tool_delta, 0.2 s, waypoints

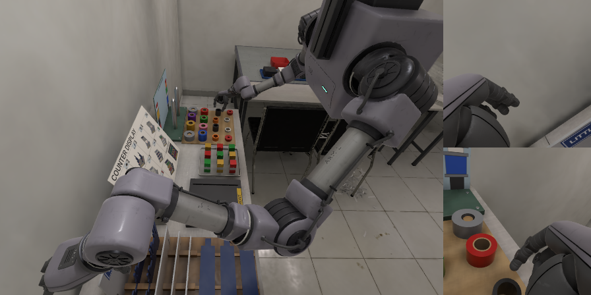R 38 755 1189, -25 94 -24, -64 2 77, 31, tips 15 15 124, 23 78 126, 5 44 74, -11 41 66, -27 38 59. L -218 486 158, 0 100 2, 100 0 2, 96, tips 15 12 123, 26 -105 124, 5 -106 125, -16 -106 122, -40 -102 103. Base. Camera 1633, 5 68 74, 100 -7 0

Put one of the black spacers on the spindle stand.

R496503515500500500483t500514500i499488500m500500500r500500500l500500501 L500500500 B500500500
